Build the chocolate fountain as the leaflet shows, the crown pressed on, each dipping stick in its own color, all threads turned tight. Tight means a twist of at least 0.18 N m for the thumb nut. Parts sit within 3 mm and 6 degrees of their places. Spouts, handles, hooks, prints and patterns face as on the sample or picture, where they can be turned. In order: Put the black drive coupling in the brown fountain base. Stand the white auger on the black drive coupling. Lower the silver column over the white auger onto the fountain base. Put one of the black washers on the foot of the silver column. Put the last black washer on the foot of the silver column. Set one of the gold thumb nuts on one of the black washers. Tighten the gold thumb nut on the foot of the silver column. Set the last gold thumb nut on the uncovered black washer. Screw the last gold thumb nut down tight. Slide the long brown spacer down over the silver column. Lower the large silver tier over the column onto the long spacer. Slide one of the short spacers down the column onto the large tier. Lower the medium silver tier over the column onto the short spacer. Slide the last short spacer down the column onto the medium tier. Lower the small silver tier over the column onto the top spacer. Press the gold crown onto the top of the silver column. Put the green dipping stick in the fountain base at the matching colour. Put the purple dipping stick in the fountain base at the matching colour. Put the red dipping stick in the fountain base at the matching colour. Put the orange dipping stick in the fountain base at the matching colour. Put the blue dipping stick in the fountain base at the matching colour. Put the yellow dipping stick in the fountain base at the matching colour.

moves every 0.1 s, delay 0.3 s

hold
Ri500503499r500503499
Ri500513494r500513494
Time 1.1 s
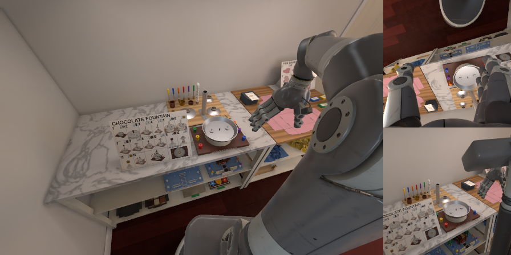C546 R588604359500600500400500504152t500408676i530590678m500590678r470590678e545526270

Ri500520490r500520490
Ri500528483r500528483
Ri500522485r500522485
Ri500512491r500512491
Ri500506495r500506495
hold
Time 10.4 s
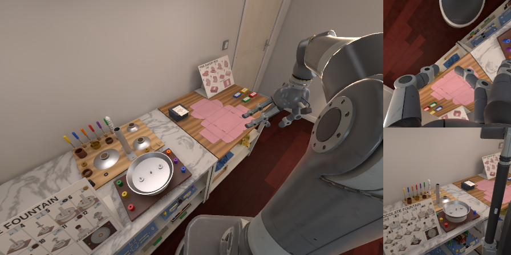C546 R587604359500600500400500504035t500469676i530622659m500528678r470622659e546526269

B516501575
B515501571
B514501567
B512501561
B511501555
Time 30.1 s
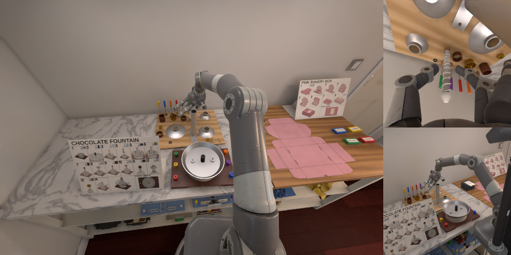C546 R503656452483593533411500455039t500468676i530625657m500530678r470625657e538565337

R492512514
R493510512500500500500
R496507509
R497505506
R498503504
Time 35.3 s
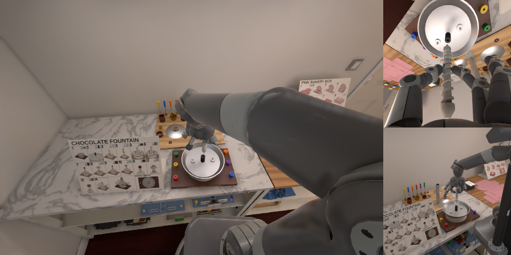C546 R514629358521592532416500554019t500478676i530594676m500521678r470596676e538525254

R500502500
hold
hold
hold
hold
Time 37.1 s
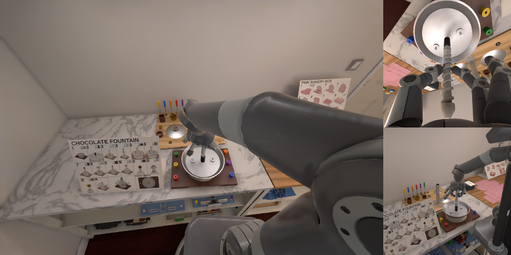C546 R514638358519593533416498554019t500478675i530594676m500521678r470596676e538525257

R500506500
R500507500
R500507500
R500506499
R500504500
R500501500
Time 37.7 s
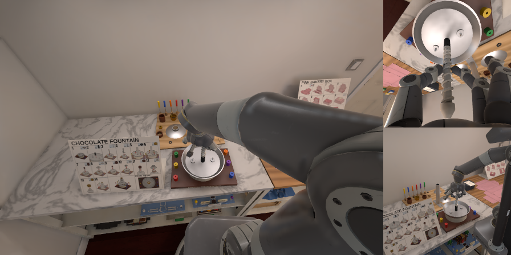C546 R514640358519593532416498554019t500478675i530594676m500521678r470596676e537525258

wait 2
Rt500508497m500486495
Rt500503499m500495498
Rt500499500m500501500
R500501500500501500500t500498500m500502500
R499499498t500497500m500503500
R498497496500500500500t500496500m500504500
R496493492t500487500i500513493m500511500r500514492
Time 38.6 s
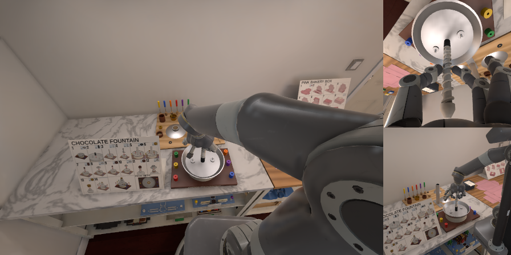C546 R514641358519593533416498554021t500478676i530594676m500522678r470596676e537525259

R494490489t500487500i500517491m500511500r500517490
R490486485i500522488r500516490
R487483482i500514491r500516489
R484484487i500512491r500513490
R480488497i500505496
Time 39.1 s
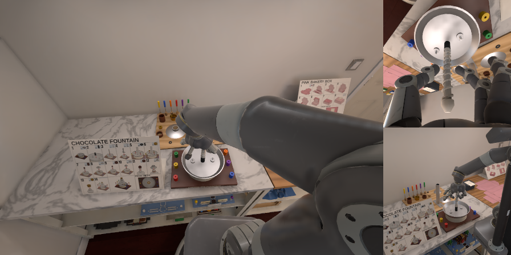C546 R512639354519593533416498554041t500467676i530604671m500532678r470606671e538525256

R475494514499502500500i500509492r500503497
R471500528499504500500i500505496r500505496
R471505539499506501500i500503497
R473507546499508501500r500504496
R480510551499509501500i500501499r500501499
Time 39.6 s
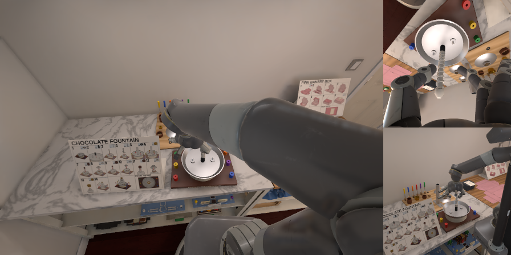C545 R502631352519593532417498555050t500462676i530622660m500535678r470620661e538525255

R486513554499510501500i500504497
R492514555500510500500e479519552
R496514555500510500500i500502498
R499516554500509501500
R502517553501507501500
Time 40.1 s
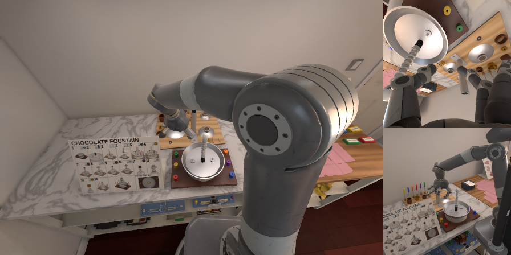C546 R489636377523594526427500568050t500462676i530623659m500535678r470625657e527530287

R505516545501505500500
R507514535501503500500
R508511526
R509509517
R508507510
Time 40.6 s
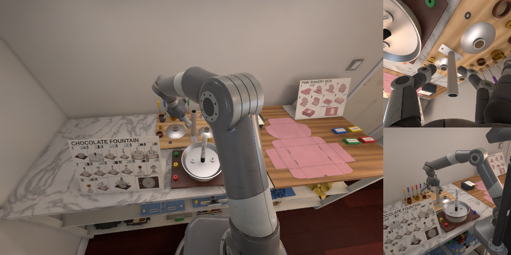C546 R489645405527594520439501579050t500462676i530625656m500535678r470625657e518544312

R507506506501500500500
R505504504
R503502502
R502500501
hold
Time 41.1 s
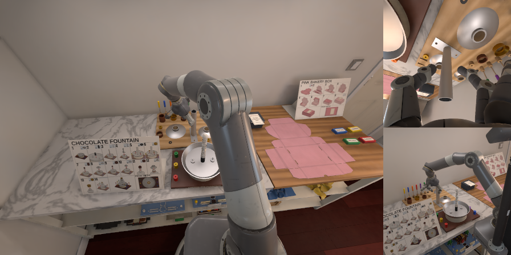C546 R493651414528594521440500580050t500462676i530625657m500535678r470625657e517550319

R500500500
hold
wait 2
R503502502
R506505504
R509508506
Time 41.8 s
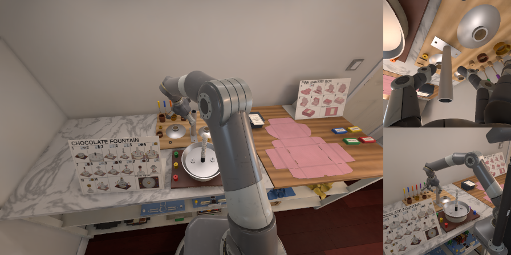C546 R494651415528594521440500580050t500462676i530625657m500535678r470625657e518550319

R512510508
R512510509
R510509508
R507506505
R505504504
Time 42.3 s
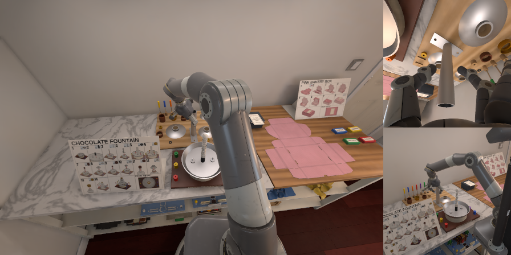C546 R498655418528594521440500580050t500462676i530625657m500535678r470625657e519551322

R504503503
R503502502
R502501501
hold
hold
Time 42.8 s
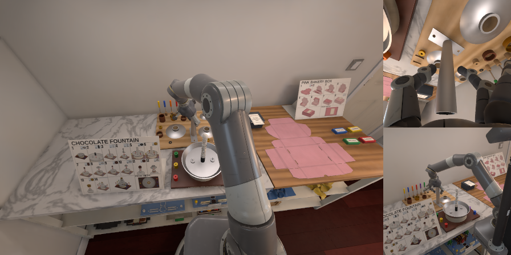C546 R502658421528594521440500580050t500462676i530625657m500535678r470625657e520553324

R500500500
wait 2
Rt500505500m500495500
hold
Rm500495500
Rt500505500m500495500
Rt500505500m500495500
Rm500495500
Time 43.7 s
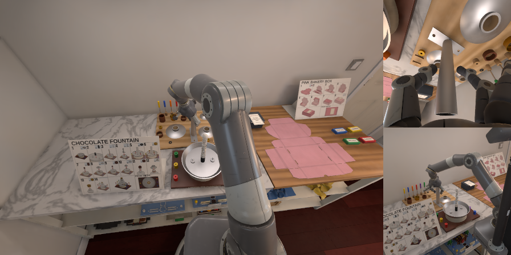C546 R502658421528594521440500580044t500465676i530625657m500532678r470625657e520553324

Rt500505500m500495500
Rt500500501m500499500
Rt500506498i500497503m500489496r500497503
Rt500514495i500493506m500479492r500493506
Rt500519493i500493506m500471488r500493506
Ri500492506r500492506
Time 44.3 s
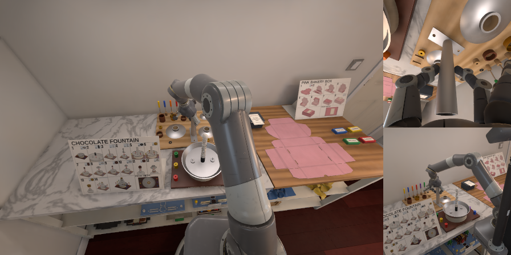C546 R502658421528594521440500580033t500470676i530625657m500526678r470625657e520553324

R500497500t500519494i500492506m500472489r500492506
R500492500i500492506r500492506
R500485499i500492505r500492505
R501478497i500492505r500492505
R502469491i500492505r500493505
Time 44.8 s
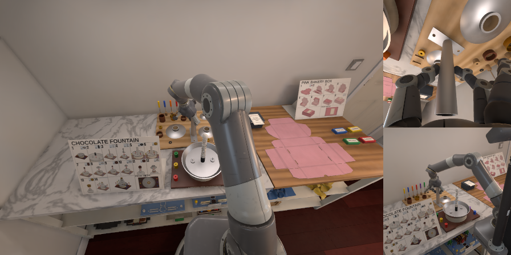C546 R502658421528594521440500580029t500472675i530615665m500524677r470615665e520553324

R503461484i500492505r500492504
R505455476i500493504r500496502
R506452470r500500499
R507451468r500497501
R507452466499500500500
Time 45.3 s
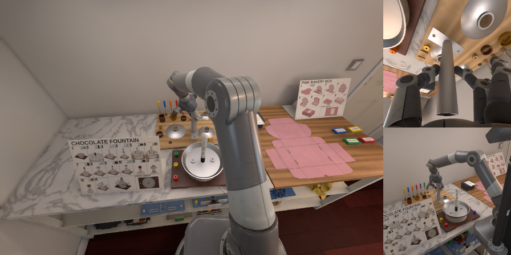C546 R503644417527594521440499580029t500472675i530603673m500525678r470604673e522547317

R507455467497504504500i500498501r500494503
R508459470493511510500
R508466476491517513500
R506473482492520513500
R505479484494521511500
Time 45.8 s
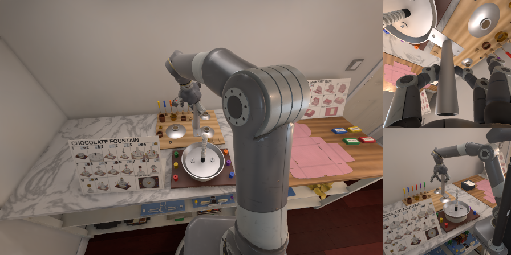C546 R506618400525595520441498581029t500472675i530599675m500525678r470598675e528534297

R504481485495522509500
R504483487497522507500
R503485488498521505500
R503485487499521502500
R503485487499521501500
